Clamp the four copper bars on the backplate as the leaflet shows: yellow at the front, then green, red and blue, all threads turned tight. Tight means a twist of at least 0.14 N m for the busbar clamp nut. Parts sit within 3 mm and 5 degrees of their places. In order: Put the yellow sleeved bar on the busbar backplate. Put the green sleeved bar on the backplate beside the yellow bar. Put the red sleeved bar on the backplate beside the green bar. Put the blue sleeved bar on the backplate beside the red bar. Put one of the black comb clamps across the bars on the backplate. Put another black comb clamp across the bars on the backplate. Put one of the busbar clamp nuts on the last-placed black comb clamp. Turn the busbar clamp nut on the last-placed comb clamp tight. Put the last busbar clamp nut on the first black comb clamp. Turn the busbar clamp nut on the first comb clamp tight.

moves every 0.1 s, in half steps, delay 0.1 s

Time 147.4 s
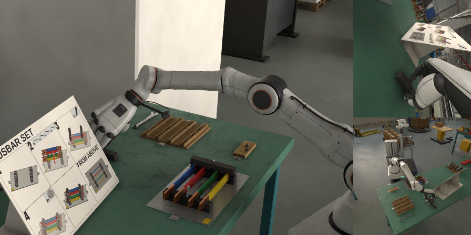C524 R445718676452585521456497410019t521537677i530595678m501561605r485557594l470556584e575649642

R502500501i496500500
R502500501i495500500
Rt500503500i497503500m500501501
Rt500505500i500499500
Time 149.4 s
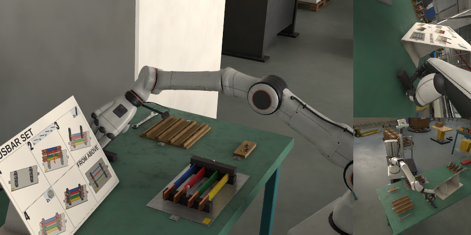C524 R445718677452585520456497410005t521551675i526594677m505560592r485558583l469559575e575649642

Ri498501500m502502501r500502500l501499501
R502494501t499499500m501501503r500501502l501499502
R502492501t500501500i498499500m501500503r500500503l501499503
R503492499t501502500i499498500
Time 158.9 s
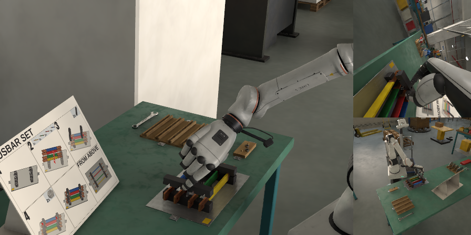C524 R519706605449585515459491409007t522547676i522588678m510564589r486560580l469559572e645599600

R502520501
R502516501
R502510501
hold
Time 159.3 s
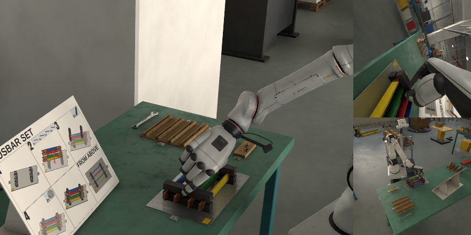C524 R519710605449585515459491409007t522547676i522588678m510564589r486560580l469559572e643599601

hold
Rt500506499i501494499
Rt500502500i500498500
Rt500499500i500501500
Rt500499500
Rt500498500i500502500
Rt500498500i500502500
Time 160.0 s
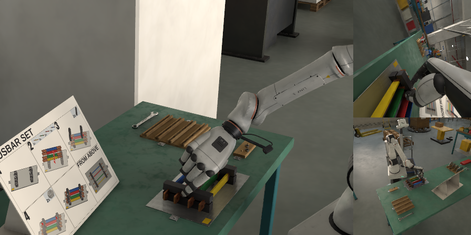C524 R519710605449585515459491409010t521546677i522590678m510564589r486560580l469559572e643599601

Rt501493500i500505500m500499502r500499502l500499502
Rt500493500m499501505r501496504
Rm499498509r500498508l501497507
Rm500499505r500499506l501499504
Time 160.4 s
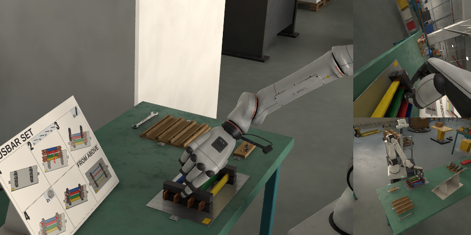C524 R519710605449585515459491409019t521539677i522595678m509564593r486558583l468558574e643599601

Ri499500500m500498509r500500504l501498508
Rm500500508r500500503
R502496501r500500503l501499505
R502482501r500500503
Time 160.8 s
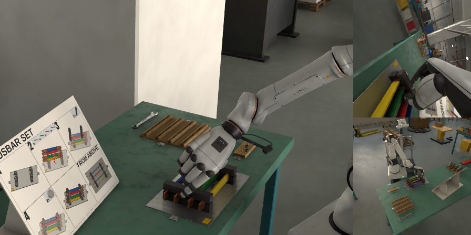C524 R519710605449585515459491409019t521538677i521596678m509561603r486557589l469556582e643599601

R502464501r500500503l501500502
R502448501m500500501r500500503
R502442501
R502450501
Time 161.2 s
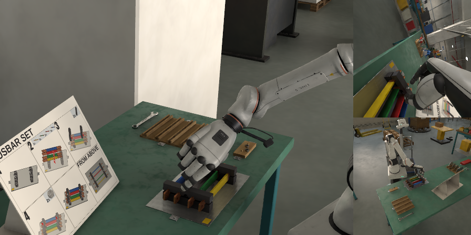C524 R519703605449585515459491409019t521538677i521596678m509562605r486557593l470555585e647599600

R502466501
R500482500
hold
R502500501
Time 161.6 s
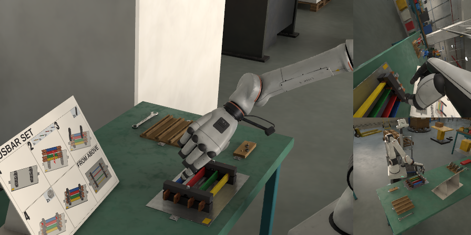C524 R519695605449585515459491409019t521538677i521596678m509562605r486557593l470555585e651600599

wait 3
Rt500498501i500502501
Rt500487503i499515503
Rt500469502i500529502
Rt501460500i500543498
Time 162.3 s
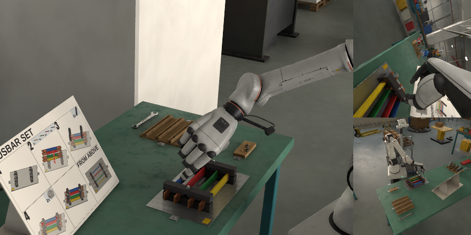C524 R519695605449585515459491409026t521534678i521601680m509562605r486557593l470555585e651600599

Rt501462496
Rt500475496i500522496
Ri501508498
hold
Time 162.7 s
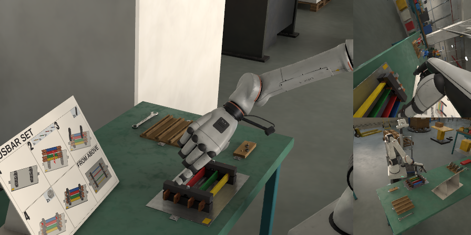C524 R519695605449585515459491409096t521487676i521646677m509562605r486557593l470555585e651600599

hold
Ri500501500
R504498509499502497500t500510501i499496501
R513498522498506495500t500516502i499490502
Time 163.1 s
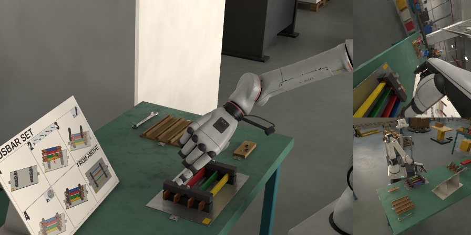C524 R519695605450585515458492409096t521487676i522646677m509562605r486557593l470555585e651600599

R525500540496512494500t500515501i500487501
R533500555495518493500t500512500i500492499
R540500572495524488500t500510500i500495498
R548500587494528486500t500512500i500494499
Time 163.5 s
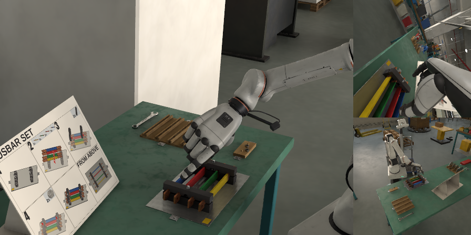C524 R524696615456588517449491415072t521504677i521632678m509562605r486557593l470555585e653600597

R552500596492530485500t500512500i500489500
R555502600489532486500t500510500i500488500
R556502601489534486500t500508498i500488500
R557502603490534484500t500508492i500488493
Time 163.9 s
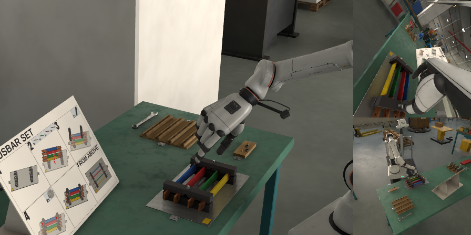C524 R538696638471594518428490432050t521519676i521618678m509562605r486557593l470555585e653600594

R557502603488532485500t500509486i500488487
R557502603487532486500t500506488i502488480
R557502603488534487500t500503492i502490485
R557502603488534487500t502506490i502490492
